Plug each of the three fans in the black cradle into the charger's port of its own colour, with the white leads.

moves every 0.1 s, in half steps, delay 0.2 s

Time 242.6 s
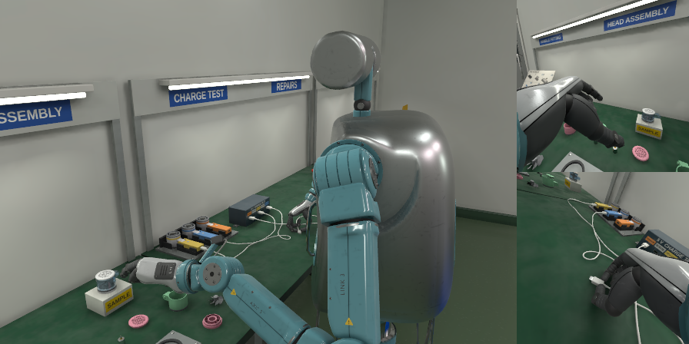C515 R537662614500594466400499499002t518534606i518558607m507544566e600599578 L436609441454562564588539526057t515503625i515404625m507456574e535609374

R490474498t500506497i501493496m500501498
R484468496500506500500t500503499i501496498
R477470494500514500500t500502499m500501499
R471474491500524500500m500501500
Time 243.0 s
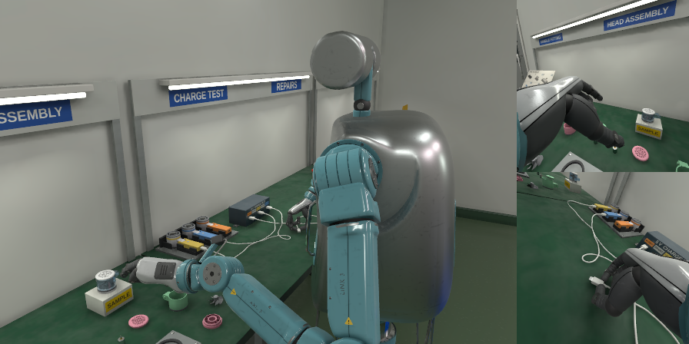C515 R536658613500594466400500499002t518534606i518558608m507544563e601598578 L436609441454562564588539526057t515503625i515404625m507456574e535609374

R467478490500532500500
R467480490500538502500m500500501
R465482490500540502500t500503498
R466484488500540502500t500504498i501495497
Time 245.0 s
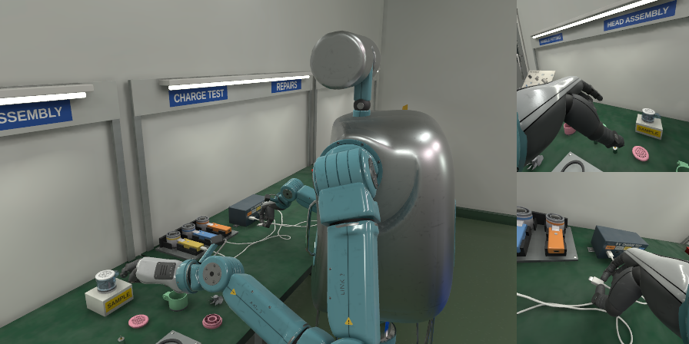C515 R500649603467594494478498597002t518534606i519558608m507545563e582619545 L436609441454562564588539526057t515503625i515404625m507456574e535609374

R466504488500538500500t500505497e453496509
R463508489500538498500t500506497i501493496e448494512
R460512488500540498500t501507497i502492496e441490515
R458514488500540500500e435488515
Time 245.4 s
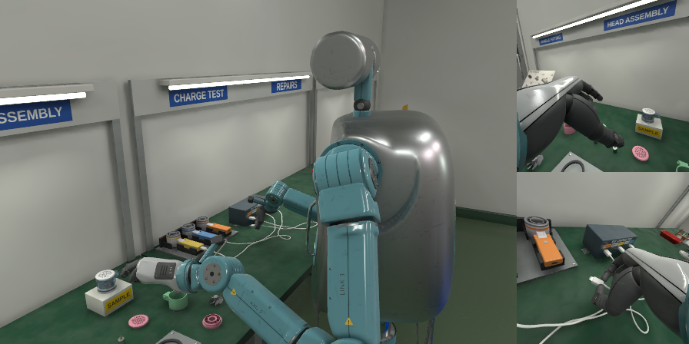C515 R493650601467594505506497600002t518534606i518558608m507545563e573618547 L436609441454562564588539526057t515503625i515404625m507456574e535609374

R456514487502540500500t501508496i502491495e431484513
R458516486500538500500e428480508
R462514487500534500500t500506498i500493497e431478504
R469510491500526500500t500507497i500493496e446480504
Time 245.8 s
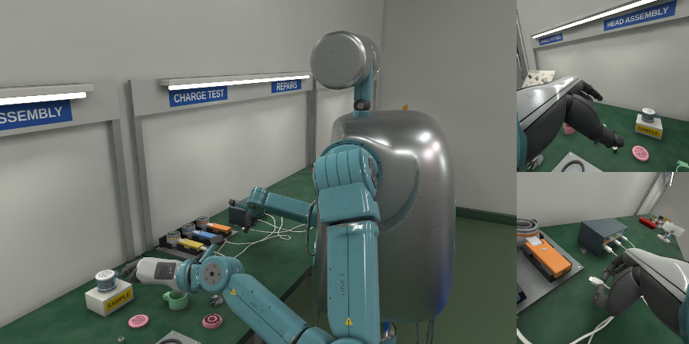C515 R484653599470594515535496594002t519534606i519557608m507545563e558615550 L436609442454562564588539526057t515503625i515404625m507456574e535609374

R479506493500518500500t500504498i500495497e463484501
Rt500504499
Rm500500501
R500502500500500500500i501495498
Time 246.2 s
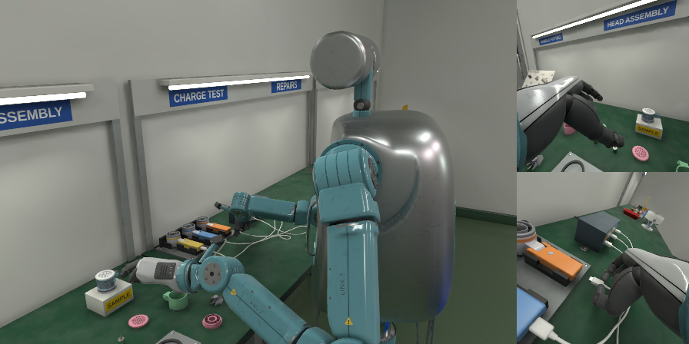C515 R478655598473594520551496586002t518534606i518557608m507545563e549612550 L436609442454562564588539526057t515503625i515404625m507456574e535609374

hold
hold
hold
R493498503500504500500
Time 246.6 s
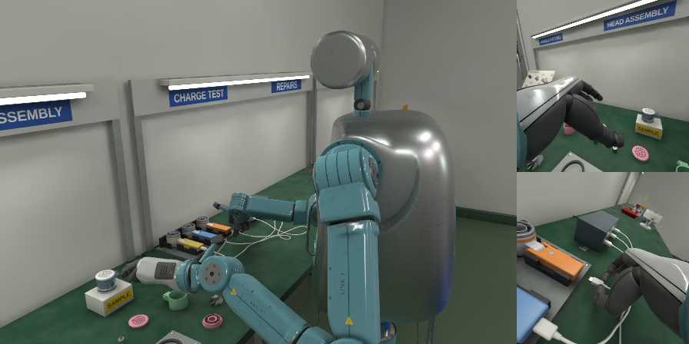C515 R478655598473594520551496586002t518534607i518557608m507545563e549612550 L436609442454562564588539526057t515503625i515404625m507456574e535609374

R486496505502508500500
R482496508502508500500
R482498508500506500500
R484500508
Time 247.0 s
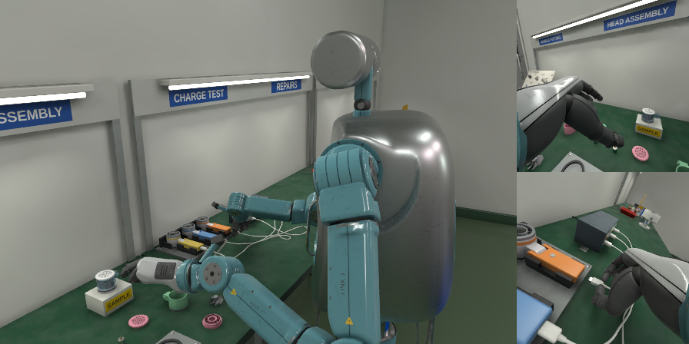C515 R476655598474594522554495584002t518534607i518557609m507545563e546610550 L436609441454562564588539526057t515503625i515404625m507456574e535609374

R488500507
R490500506
R495500503
Rt501504498i501495497
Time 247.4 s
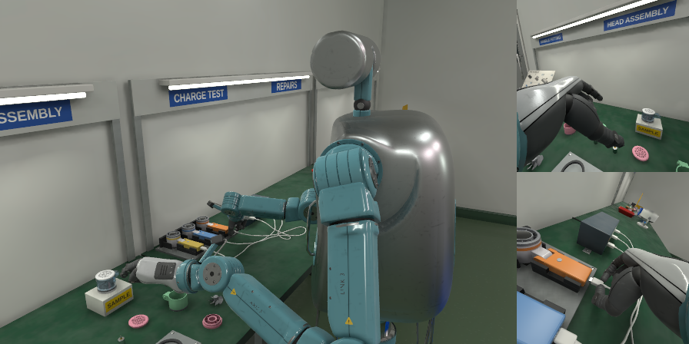C515 R473655600475594522556496583002t518534607i518557609m507545563e542608550 L436609441454562564588539526057t515503625i515404625m507456574e535609374

Rt501505497i501494496
R498500501t501506497
Rt502507497i502493496m500500499
Rt502508496i502492495
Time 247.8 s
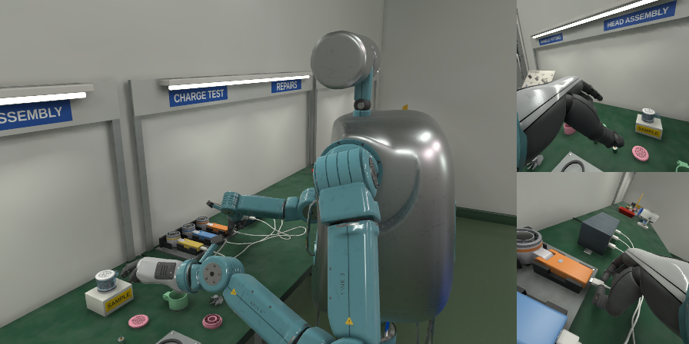C515 R473655600474594522556496583002t517534606i518557608m507545563e542608550 L436609441454562564588539526057t515503625i515404625m507456574e535609374

Rt502509496i502491495
R500500500
R502500499
R502500499
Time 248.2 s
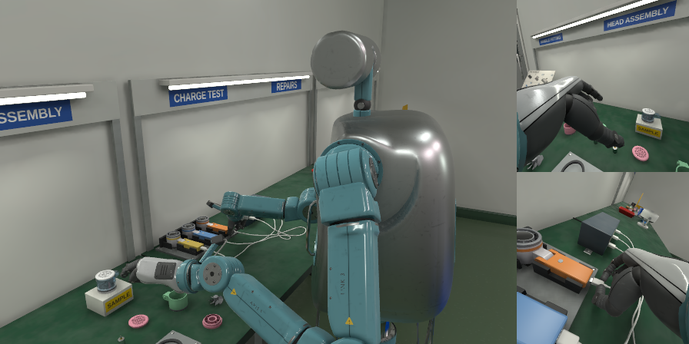C515 R473655600474594522556496583002t518534606i520557608m507545563e542608550 L436609441454562564588539526057t515503625i515404625m507456574e535609374

R504500499t501506498i500493496
R502500499t501503499i500495498
hold
Rm500500501
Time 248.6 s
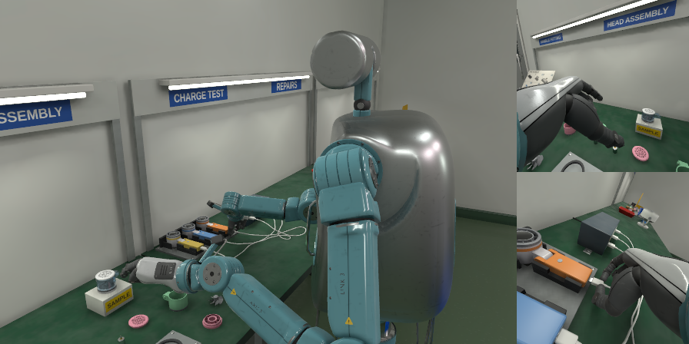C515 R474655600474594522555496583002t518534606i519557608m507545563e543609550 L436609441454562564588539526057t515503625i515404625m507456574e535609374

Ri500496497
hold
R500500502500502500500
R497500503500504500500
